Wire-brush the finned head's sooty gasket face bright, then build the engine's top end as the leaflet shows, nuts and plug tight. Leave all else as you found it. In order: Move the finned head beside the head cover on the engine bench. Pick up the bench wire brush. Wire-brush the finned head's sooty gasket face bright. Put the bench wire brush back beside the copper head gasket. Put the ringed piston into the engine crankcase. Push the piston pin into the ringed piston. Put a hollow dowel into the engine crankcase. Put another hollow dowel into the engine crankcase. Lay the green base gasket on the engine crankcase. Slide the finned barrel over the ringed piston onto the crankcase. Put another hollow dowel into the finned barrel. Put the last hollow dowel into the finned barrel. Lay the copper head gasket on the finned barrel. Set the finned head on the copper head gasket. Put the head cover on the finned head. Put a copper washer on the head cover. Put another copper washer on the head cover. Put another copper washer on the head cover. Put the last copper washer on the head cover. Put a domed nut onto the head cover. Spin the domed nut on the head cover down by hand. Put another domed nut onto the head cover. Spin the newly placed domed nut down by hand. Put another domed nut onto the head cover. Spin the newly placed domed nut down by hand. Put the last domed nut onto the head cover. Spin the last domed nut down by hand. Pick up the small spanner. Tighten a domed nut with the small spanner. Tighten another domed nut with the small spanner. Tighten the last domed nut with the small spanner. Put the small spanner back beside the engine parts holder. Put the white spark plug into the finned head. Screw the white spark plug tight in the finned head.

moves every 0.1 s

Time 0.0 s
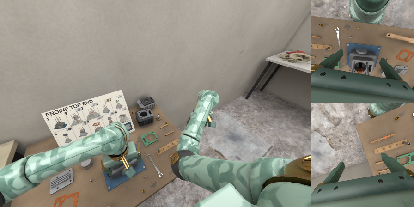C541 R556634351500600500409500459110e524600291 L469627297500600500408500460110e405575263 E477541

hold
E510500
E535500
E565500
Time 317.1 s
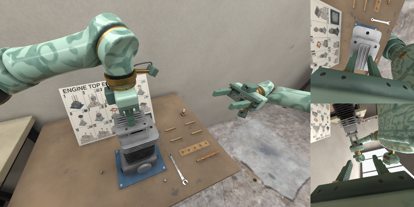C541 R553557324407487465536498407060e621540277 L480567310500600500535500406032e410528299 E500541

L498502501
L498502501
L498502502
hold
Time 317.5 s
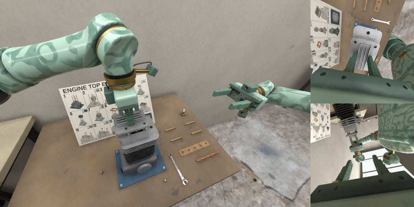C541 R553557324407487465536498407060e621540277 L479567311500600500535500406032e409528299 E500541

hold
L499502501
L500502502
L500502502
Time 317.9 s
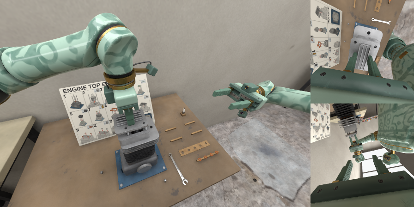C541 R553557324407487465536498407060e621540277 L479567311500600500535500406032e409528299 E500541

L500502502
L500502502
L501502502
L501502502
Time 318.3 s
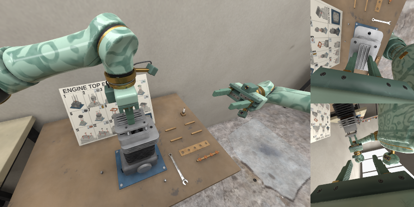C541 R553557324407487465536498407060e621540277 L479567312500600500535500406032e410528299 E500541

hold
L502501501
hold
L502502501
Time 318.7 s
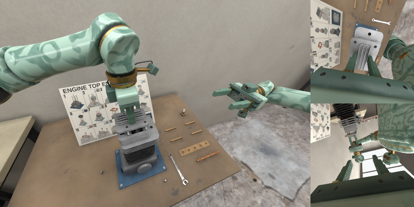C541 R553557324407487465536498407060e621540277 L480567312500600500535500406032e410528299 E500541

L502502500
hold
L502501499
L503501499
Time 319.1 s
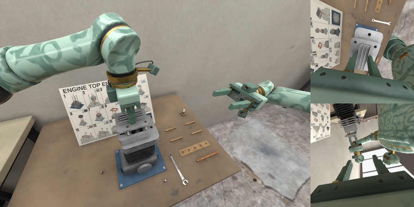C541 R553557324407487465536498407060e621540277 L480567312500600500535500406032e411528299 E500541

hold
L502502499
hold
L501501498
L502501498
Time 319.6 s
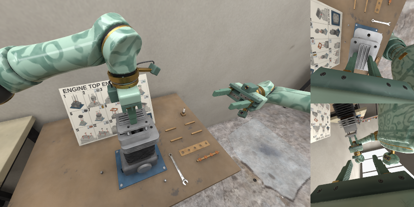C541 R553557324407487465536498407060e621540277 L481567312500600500535500406032e411528300 E500541

L502501498
L502502497
hold
hold
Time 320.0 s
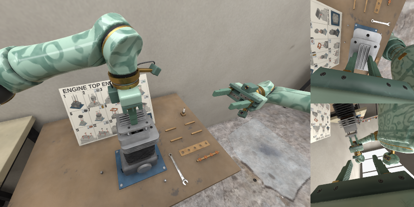C541 R553557324407487465536498407060e621540277 L482567312500600500535500406032e412528300 E500541

L500501497
hold
L500502497
L500502497
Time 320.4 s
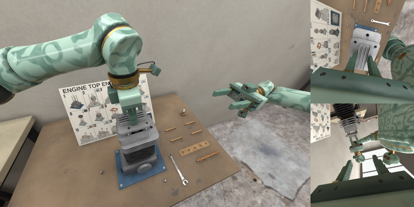C541 R553557324407487465536498407060e621540277 L481567311500600500535500406032e411528300 E500541

L499502497
hold
L498502497499500500500
hold
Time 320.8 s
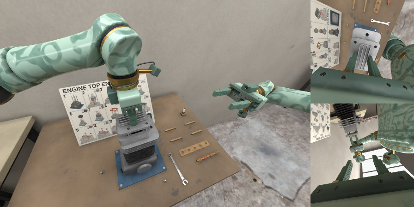C541 R553557324407487465536498407060e621540277 L481567311500600500535500406032e411528299 E500541

L498501498
L497502498
hold
L498501499
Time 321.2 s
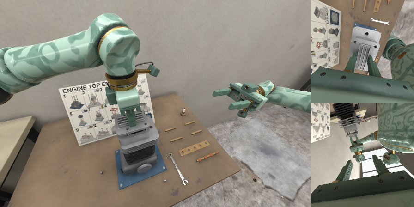C541 R553557324407487465536498407060e621540277 L481567310500600500534500406032e410528299 E500541

L497502500
hold
hold
L498501500
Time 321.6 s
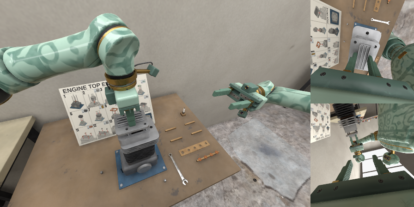C541 R553557324407487465536498407060e621540277 L480567310500600500535500406032e410528299 E500541

L497501500
L497502501
hold
hold
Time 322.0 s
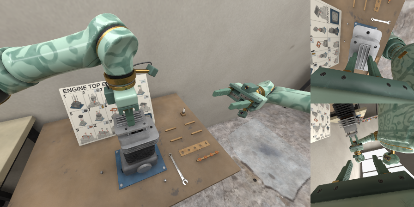C541 R553557324407487465536498407060e621540277 L479567311500600500535500406032e409528299 E500541

L499502501
L499502502
L499502503
hold
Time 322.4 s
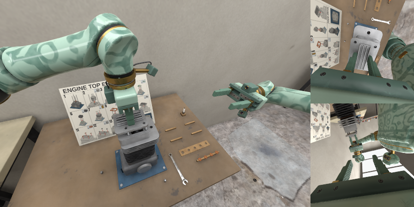C541 R553557324407487465536498407060e621540277 L479567311500600499535499406032e409528299 E500541

L500501502
L500501502
L501502502
hold
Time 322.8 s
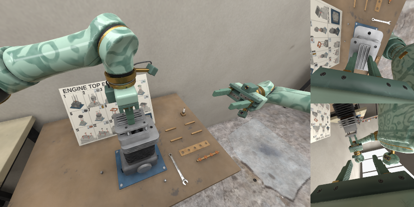C541 R553557324407487465536498407060e621540277 L479567312500600499535499406032e410528299 E500541

L502501501
hold
L503502500
hold
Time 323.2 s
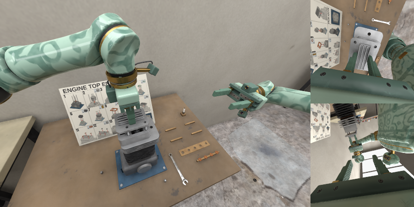C541 R553557324407487465536498407060e621540277 L480567312500600499535499406032e410528299 E500541

L502501499
L502501499
L503501499
L502502498
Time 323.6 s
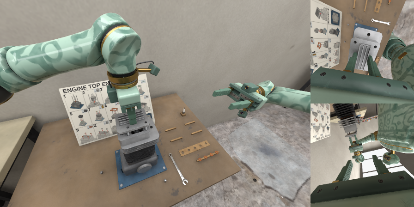C541 R553557324407487465536498407060e621540277 L481567312500600499535500406032e411528299 E500541

L501502497
L500501496
L499501497
L498501498500502500500
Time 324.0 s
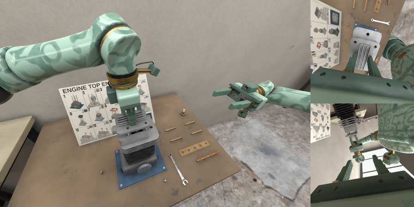C541 R553557324407487465536498407060e621540277 L481567311500600500534500406032e411528299 E500541

L498502499
L499502500500500500500
L499502500500497500500
L498501500500496500500
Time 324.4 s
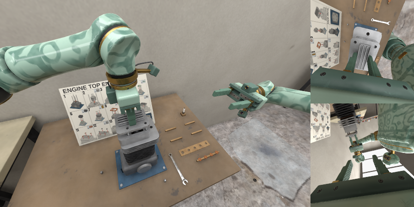C541 R553557324407487465536498407060e621540277 L480567311500600500535500406032e410528299 E500541

L499501501500499500500
L499502501500503500500
L500502500500504500500
L500501500500501500500
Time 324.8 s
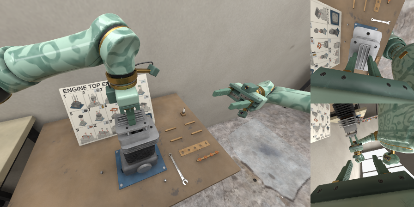C541 R553557324407487465536498407060e621540277 L480568311500600500533500406032e410528299 E500541

L500501500500498500500
L500501501500496500500
L501502500500498500500
L501501500500502500500
